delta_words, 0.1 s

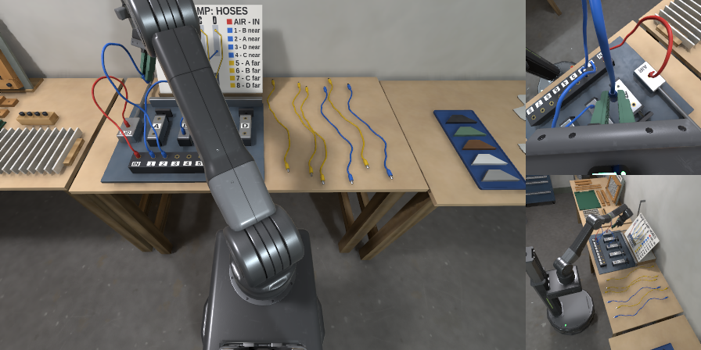R -360 445 686, -28 80 -53, -83 7 56, 12. Base. Head 0 55. Camera 1514, 0 82 57, 100 0 0

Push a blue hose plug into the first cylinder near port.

R left 18 down 47 near 18 tipnear 5 ccw 2 tipleft 6 close 12 B500500500
